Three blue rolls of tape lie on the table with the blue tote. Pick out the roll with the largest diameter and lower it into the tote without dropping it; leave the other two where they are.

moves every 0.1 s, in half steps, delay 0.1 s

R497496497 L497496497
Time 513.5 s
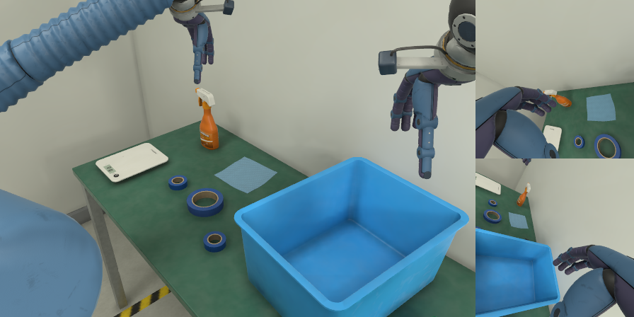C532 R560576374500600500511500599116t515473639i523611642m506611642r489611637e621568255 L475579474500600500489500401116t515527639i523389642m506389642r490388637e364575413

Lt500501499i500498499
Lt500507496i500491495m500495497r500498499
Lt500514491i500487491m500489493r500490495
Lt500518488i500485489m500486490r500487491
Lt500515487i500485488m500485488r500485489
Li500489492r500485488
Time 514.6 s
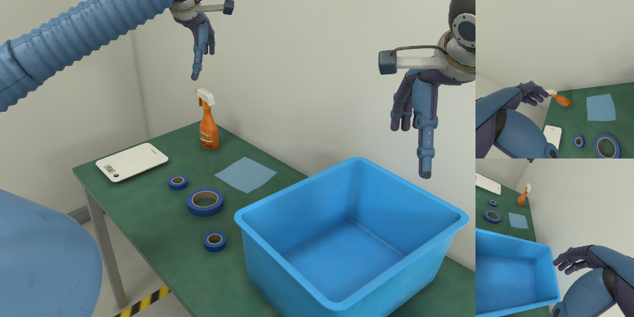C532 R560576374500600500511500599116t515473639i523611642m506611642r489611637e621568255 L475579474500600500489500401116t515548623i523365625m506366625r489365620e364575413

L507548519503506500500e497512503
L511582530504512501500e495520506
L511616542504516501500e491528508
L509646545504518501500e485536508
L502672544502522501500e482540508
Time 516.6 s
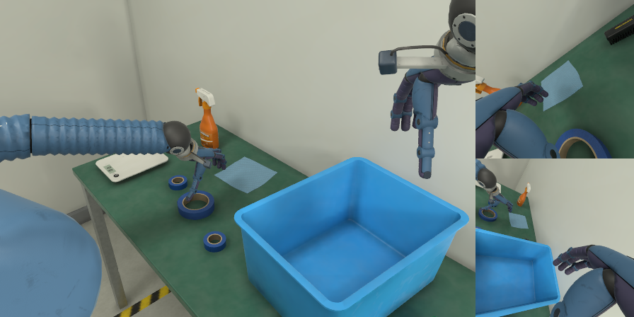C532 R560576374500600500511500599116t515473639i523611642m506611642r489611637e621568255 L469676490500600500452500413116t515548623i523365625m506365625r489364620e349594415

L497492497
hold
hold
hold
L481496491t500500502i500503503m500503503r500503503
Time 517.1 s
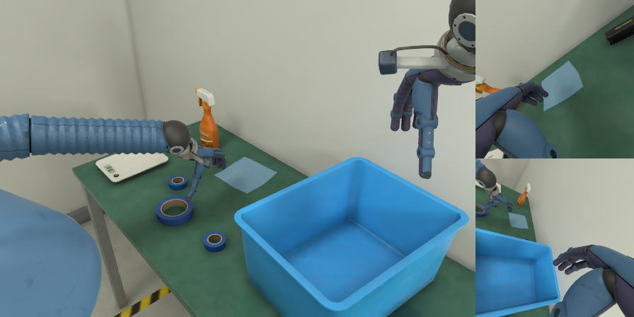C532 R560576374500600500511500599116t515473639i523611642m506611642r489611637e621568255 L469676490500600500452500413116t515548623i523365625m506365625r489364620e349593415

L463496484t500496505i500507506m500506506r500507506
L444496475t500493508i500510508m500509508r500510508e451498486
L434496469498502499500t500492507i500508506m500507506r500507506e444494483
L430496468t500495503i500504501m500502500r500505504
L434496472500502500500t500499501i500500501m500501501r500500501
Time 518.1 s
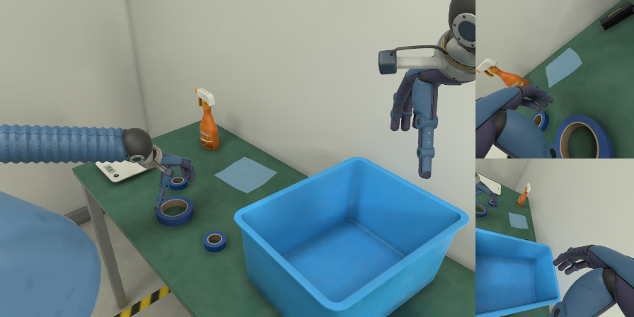C532 R560576374500600500511500599116t515473639i523611642m506611642r489611637e621569255 L446675481500600500450500413116t515535634i523379635m506377634r490377631e326592407

Lt500500499i500503503m500505504r500503502
R497496497 Lt500503498i500498499m500500501r500501500
L496508499t500504498i500497500m500500501r500502501e506500502
L496526499
L497540497t500496502i500505503m500504503r500503503
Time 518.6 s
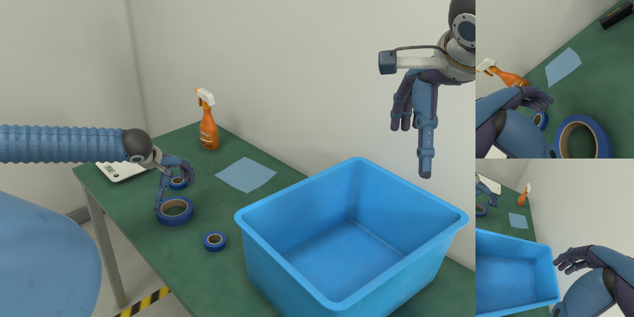C532 R560576374500600500511500599116t515473639i523611642m506611642r489611637e621569255 L446676480500600500450500413116t515536634i523379636m506379636r490379631e326592407

L498552496t500492504i500508504m500507504r500506504
L497548497t500490505i500510504m500510505r500509505
L498534499i500511503m500511503r500511503
L498520499i500511501m500511501r500511502
Lt499495502i500510500m500511500r500511501e507504504
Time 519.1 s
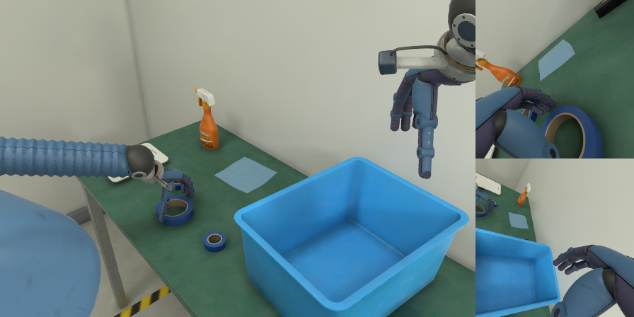C532 R560576375500600500511500599116t515473639i523611642m506611642r489611637e621569255 L446688480500600500450500413116t516527639i523391642m506390642r490389637e326599409

Lt499493502i500509500m500511500r500510500
L498496499t500492501m500505500r500505500
Lt500497501i500502500m500501500r500504500
Lt500486504i500508501m500504500r500504500
Lt500473507i499516501m500509500
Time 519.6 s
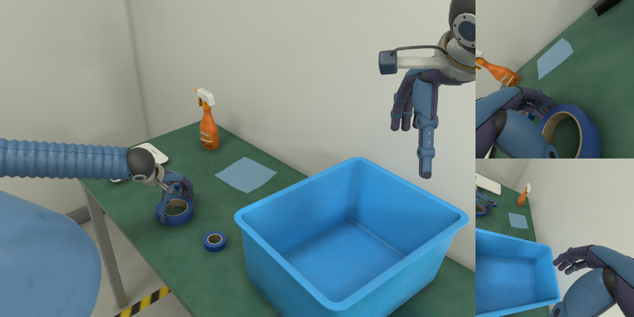C532 R560576374500600500511500599116t515473639i523611642m506611642r489611637e621569255 L446689480500600500450500413107t515522640i523401642m506400642r490402638e327599409

R500496497 L497494497t501462506i499521500m500512499r500505500
R508496497 L498476499r500505500
R520498496 L501454498
R532496494 L509428492t501467506e505464497
R538496493 L520412486500502500500t500471506i498518500m500511500e513454498
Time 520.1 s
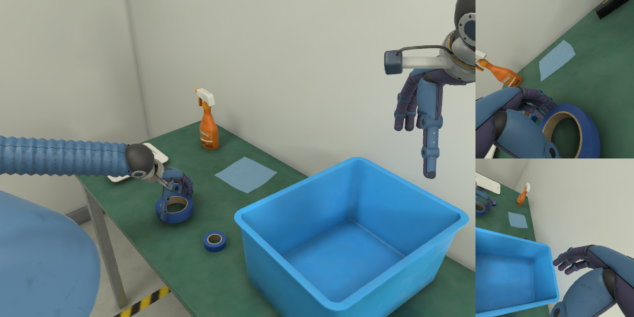C532 R562576374500600500511500599116t515473639i523611642m506611642r489611637e622571255 L446685480500600500450500413104t515519641i524402642m506400642r490403637e326597409

R541496493 L540404479t500473505i498517500e524450500
R541496493 L555410471500504500500t501474505i498516500m500510500r500505500e537456506
R541498493 L567418466500504500500t501475505i499515500m501509500r500504500e549464511
R539498495 L571422464500506500500t501476505e552466511
R534496495 L574420461500508500500t501477505i499514500e556460509
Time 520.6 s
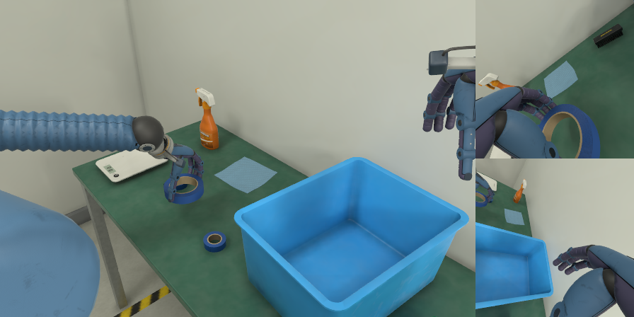C532 R574576373499600500511500599116t515473639i523611642m506611642r489611637e626584257 L458663474500600500448500415104t515520641i523402642m505400642r489403637e332585409

R524494494 L572420460500508500500e557460507
R512494495 L572422460500508500500e557466507
L574426461498510499500e559466506
L575432462498510499500
L574440461500510500500
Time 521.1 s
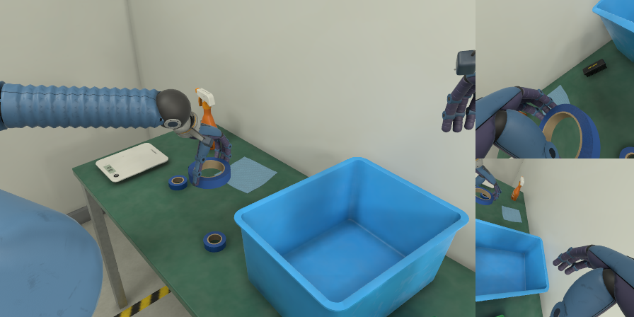C532 R580576372500600500511500599116t515473639i523611642m506611642r489611637e628590259 L478644464500600500442500419104t515520641i523402642m506400642r489403637e346574410

L566456464500508500500t501478505m500508500
L552466471501506498500e550484504
L529480482e533490502
hold
hold
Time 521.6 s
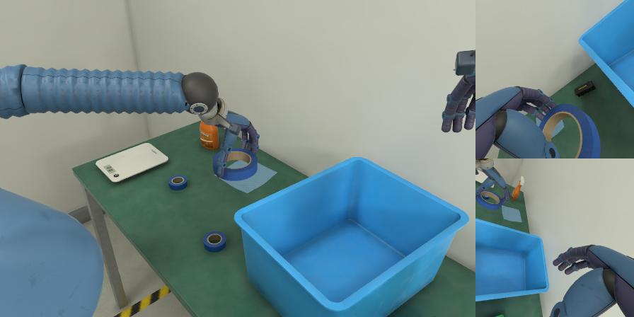C532 R580576372500600500511500599116t515473639i523611642m506611642r489611637e627589259 L494633457500600500437500423105t515520641i523402642m506400642r489403637e357568410

Lr501504500
R497496497 Lt501479505i498514500
hold
hold
R497492495 Lt501474505i498516500m500509499
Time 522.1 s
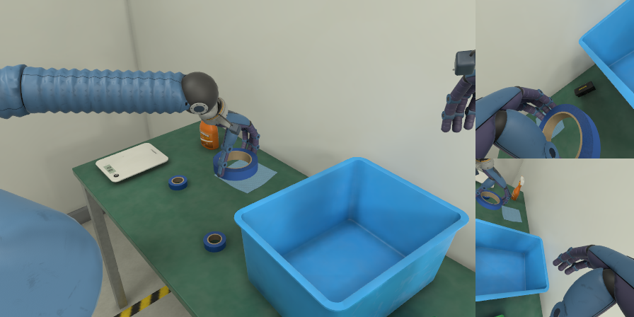C532 R580576372500600500511500599116t515473639i523611642m506611642r489611637e627590259 L494633457500600500437500423105t515521641i523402642m506400642r490403637e358568410

Lt502466506i498520500m500512500r500506500
hold
Lt501471506i498518500m501510500r500505500
Lt501474505i498517500
Lt500475505i499516500m501509499
L505494494t500477505i499515500
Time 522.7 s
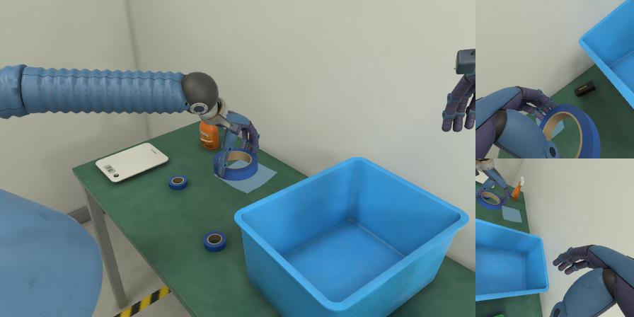C532 R580576372500600500511500599116t515473639i523611642m506611642r489611637e627589259 L494633457500600500437500423104t515520641i523402642m505400642r489403637e357568410

L527486484500504500500
L555480471500506500500t500478505i498514500m501508500r501504500
L579480458500508500500e573492505
L593484451500510500500t500479505i498513500e591494505
L599488448500510500500e595498503
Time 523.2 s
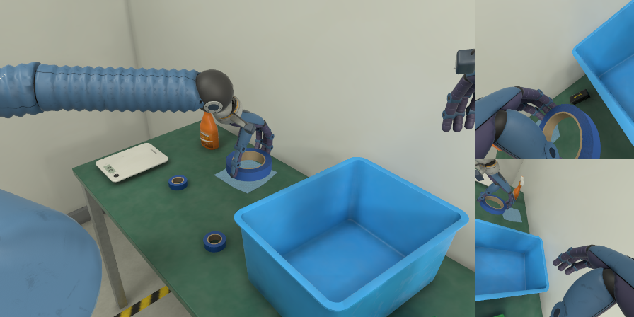C532 R580576372500600500511500599116t515473639i523611642m506611642r489611637e627589259 L505631451500600500434500425105t515521641i523402642m506401642r490403637e367567411

L599494448500510500500e599502502
L600494446501510498500t500473506i499517500m500510500r500505501e600502497
L600494446501508498500t500466506i498520500m500511500e603504494
L600498446501506498500e604506490
L600500449501506498500t501469506i498519500m501511499r501504500e602524493
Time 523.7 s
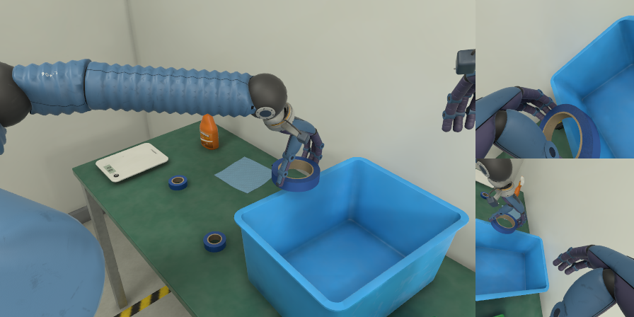C532 R580576372500600500511500599116t515473639i523611642m506611642r489611637e627589259 L529630439500600500428499431105t515521641i523402642m506401642r490403638e391566410

R496496499 L597516449t501473505i498517500m501510499e597568505
L589534453t501475505i498516500r501504500e596592509
L571564461500502500500t501476505m501509499e580602509
Re503512505 L551582472t502477505i498515500e562604509
L529602482t502478505r500503500
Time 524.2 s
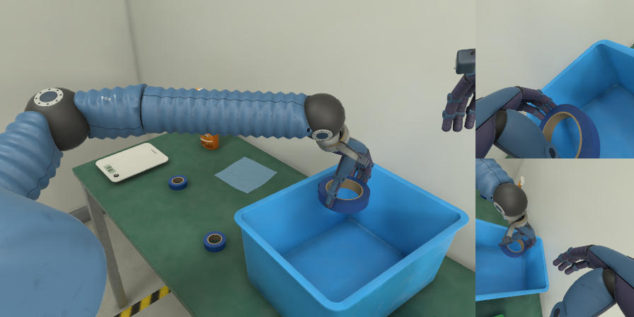C532 R580575372500600500511500599116t515473639i523611642m506611642r489611637e627587258 L556638426499600500425499434104t514520641i523402642m506400642r490403638e414581410

L511604491t501479505i499514500m500508500e523604510
L500612494e512612511
L498610499t500479505e510608506
L498600499t500478505m501508500e510606501
L498590499t500468506i498519500m501511500r501504500
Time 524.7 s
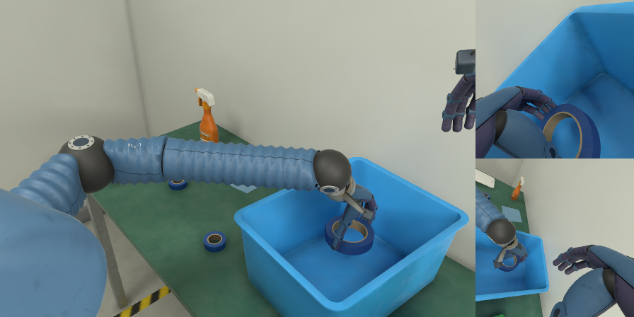C532 R580576372500600500511500599116t515473639i523611642m506611642r489611637e627587258 L561667424499600500425499434105t515521641i523402642m505401642r489403638e418608413

L497574497t501466506i498520500r501505500
L497558497t501465505i498525499m500516499e508562494
R497496497 L497540497t502467503i498523499r500504500e507566492
L497526500t501470503i498521499m500515499e507554492
L498508499t501472504i498519499m501513499
